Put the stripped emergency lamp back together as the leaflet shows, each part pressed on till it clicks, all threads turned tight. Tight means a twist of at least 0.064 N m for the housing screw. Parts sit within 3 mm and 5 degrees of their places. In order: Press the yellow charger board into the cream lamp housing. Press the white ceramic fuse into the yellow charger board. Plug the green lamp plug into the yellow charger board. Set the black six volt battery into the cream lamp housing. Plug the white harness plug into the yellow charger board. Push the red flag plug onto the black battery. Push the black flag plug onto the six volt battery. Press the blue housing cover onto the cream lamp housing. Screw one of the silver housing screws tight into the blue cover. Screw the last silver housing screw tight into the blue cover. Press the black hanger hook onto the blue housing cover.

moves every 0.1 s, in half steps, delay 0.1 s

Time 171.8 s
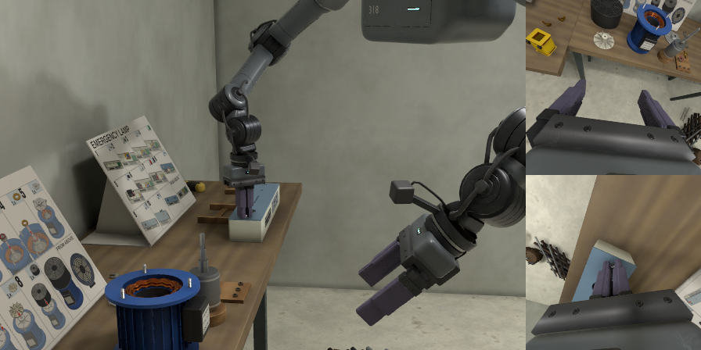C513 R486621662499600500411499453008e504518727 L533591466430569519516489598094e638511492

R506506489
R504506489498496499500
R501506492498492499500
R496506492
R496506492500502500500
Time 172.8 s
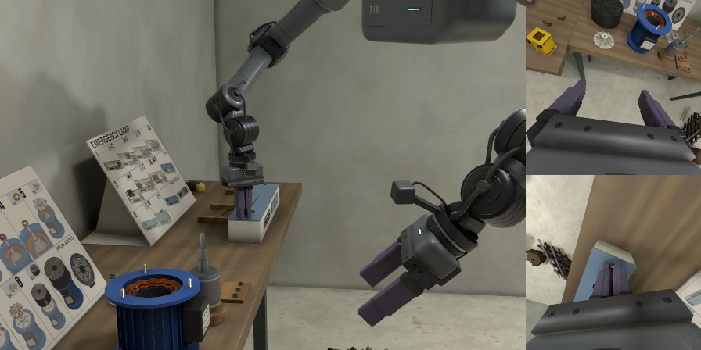C513 R486621660501600500411501454008e503519726 L533591466430569519516489598094e638511492

R495504507499500502500
R498504506
R498504506502502501500
hold
hold
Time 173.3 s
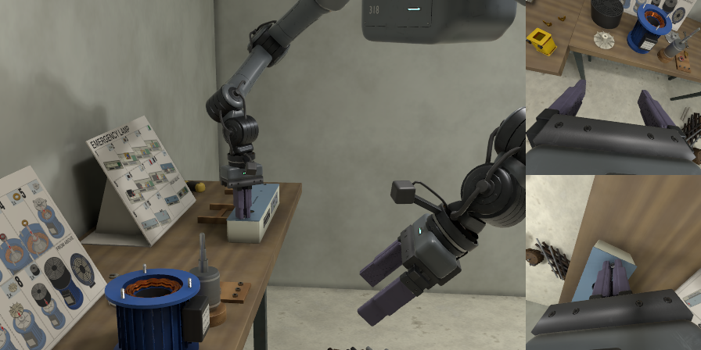C513 R485621660500600499411500454008e503518726 L533591466430569519516490598094e638511492

R499500502
R499500504502502501510
hold
hold
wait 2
R501490498
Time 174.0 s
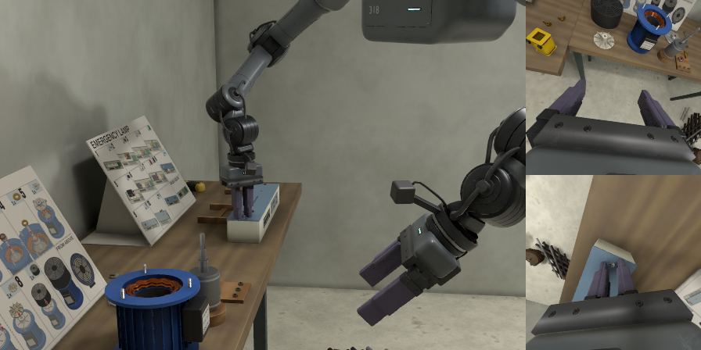C513 R485621661500600500411500454018e503519726 L533591466430569519516489598094e638511492

R500480500
R499484502
hold
hold
hold
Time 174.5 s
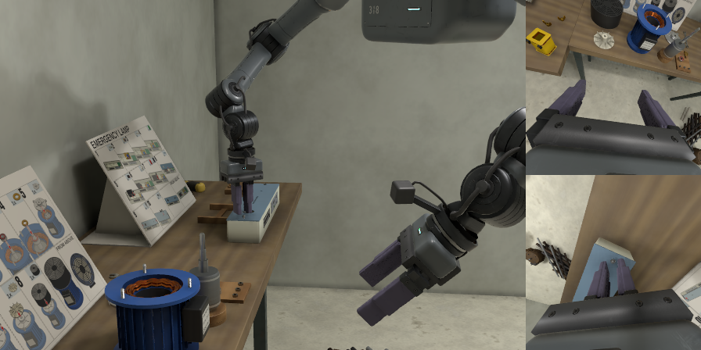C513 R485618661500600500411500454018e503517727 L533591466430569519516489598094e638511492

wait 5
R501504496
R503508492
R503510492
R502510494
R501506496
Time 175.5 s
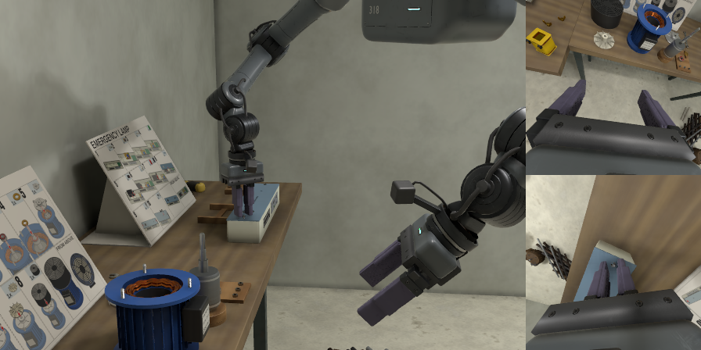C513 R486620660500600500411500454018e503519725 L533591466430569519516490598094e638511492

hold
hold
R500500500500500500482
hold
hold
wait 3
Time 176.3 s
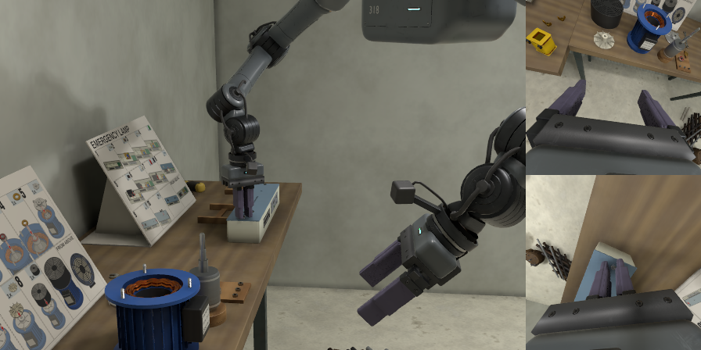C513 R486620659500600500411500454009e503519725 L533591466430569519516489598094e638511492

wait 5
R500502500
hold
hold
R500502500500550500500
R500502500500600500500
R500502500500616500500
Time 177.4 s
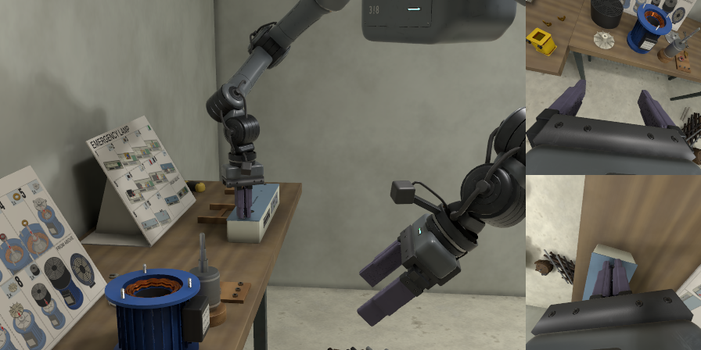C513 R486620659500600500401500489008e504520725 L533591466430569519516489598094e638511492

R500502500500618500500
R502502501502620501500
R502502501502620501500
R502502501500618500500
R502502501500618500500e525520500
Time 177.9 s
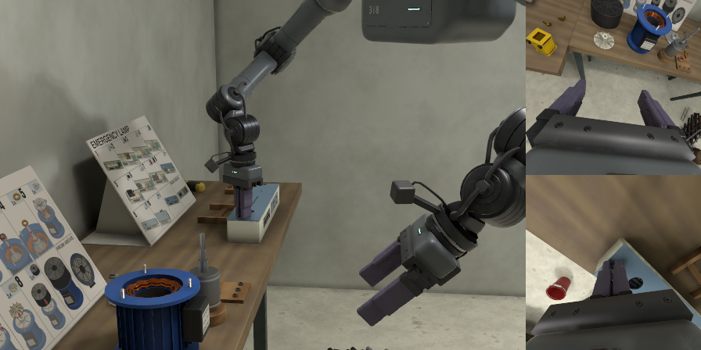C513 R486620659500600500447500585008e508524725 L533591466430569519516489598094e638511492

R502502501500618500500
R502502501500618500500
R502502501500618500500
R502500501500618500500
R503500499500618500500
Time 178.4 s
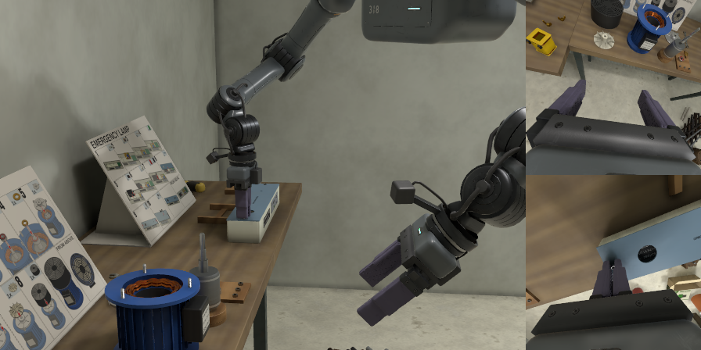C513 R486620660500600500553500584008e515529725 L533591466430569519516490598094e638511492

R501500498500618500500e529528491
R500500500500618500500e517516493
R500500500500618500500e508506496
R498500499500618500500e498500499
R498500499500620500500e498500499
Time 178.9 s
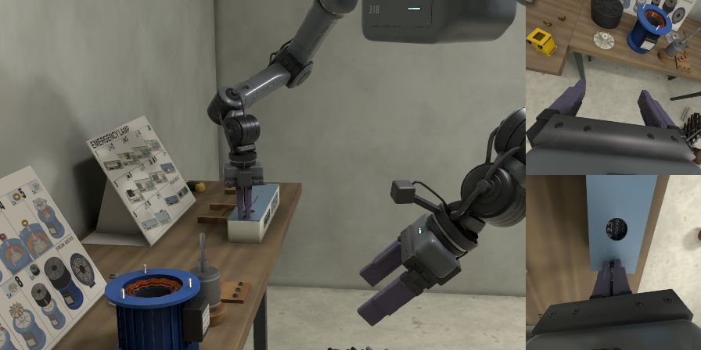C513 R486620660500600500599500489008e519533724 L533591466430569519516489598094e638511492

R498500499500620500500e500500500
R498500499500618500500e503502499
R498500499500618500500e502502501
R498500499500618500500e499500502
R498500499500618500500e502502501
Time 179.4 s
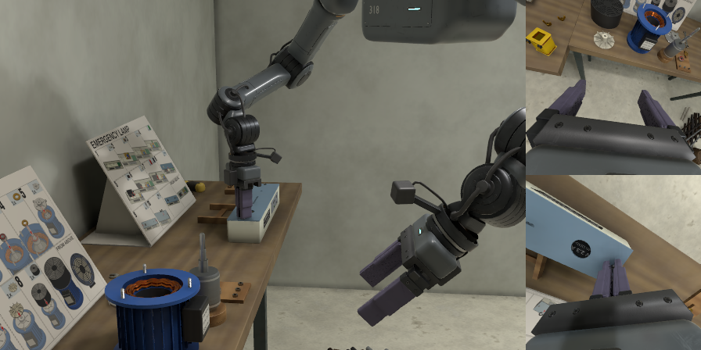C513 R486620659500600500533500405008e519533723 L533591466430569519516489598094e638511492

R498500499499610502510
R500500500502568501507
R500500500500524500500
hold
hold
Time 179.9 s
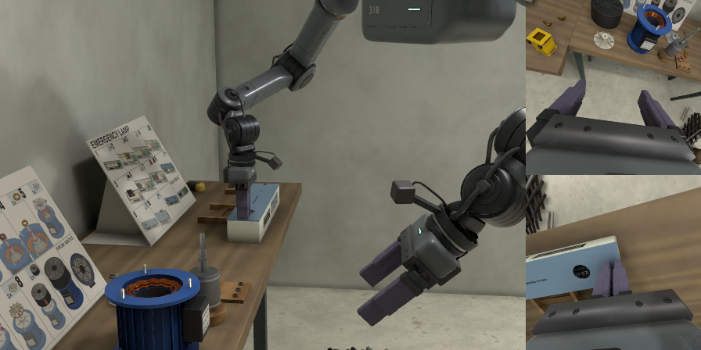C513 R486620660500600500480500402016e521535723 L533591466430569519516489598094e638511492

hold
hold
hold
R500498500500450500500
R500498500500400500500
R500500500500384500500
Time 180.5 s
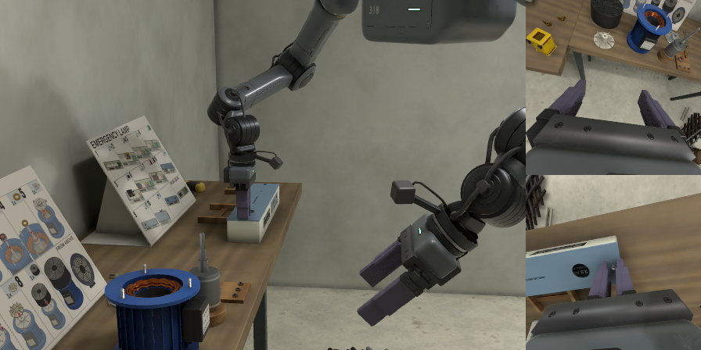C513 R486620659500600500506500400015e518533724 L533591466430569519516489598094e638511492

R500500500500382500500
R500500500500382500500
R500500500500382500500
R500500500500382500500
R500500500500382500500
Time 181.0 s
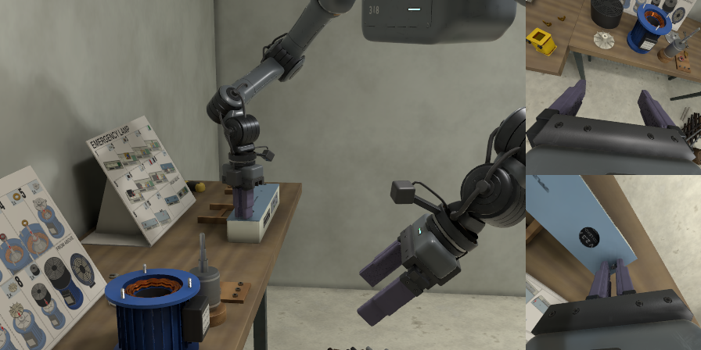C513 R486620659500600500592500461015e512527725 L533591466430569519516489598094e638511492

R500500500500382500500
R500500500500382500500
R500500500500382500500
R500500500500382500500
R500500500500382500500
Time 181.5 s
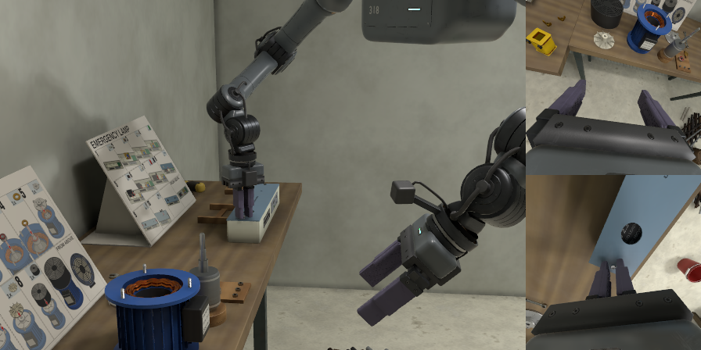C513 R486620659500600500575500566015e506522726 L533591466430569519516489598094e638511492

R500500500500382500500
R500500500500382500500
R500500500500382500500
R500498500500382500500
R500498500500382500500
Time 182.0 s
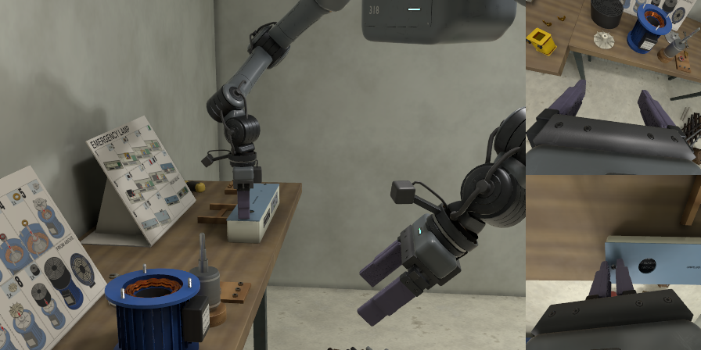C513 R486620659500600500473500596015e502518725 L533591466430569519516489598094e638511492

R500500500500382500500
R500500500500382500500
R500500500500382500500
R500500500500382500500
R500500500501382498500
